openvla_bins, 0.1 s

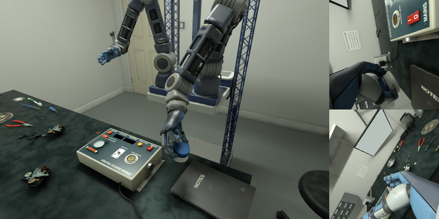R -275 -272 864, 41 26 -87, -78 60 -19, 81, tips 13 -10 103, 18 89 104, 3 90 105, -11 90 102. L 45 120 519, 45 88 -18, 77 -27 58, 40, tips 13 -14 105, 20 -67 105, 6 -66 105, -8 -36 47. Camera 1338, -3 -88 -48

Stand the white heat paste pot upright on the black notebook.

128 128 128 128 128 128 255 128 128 128 128 128 128 128 128 128 128 128 128 143 139 126 120 134 119 80 128 128 128 128 128 128 128 128 128 128 128 128
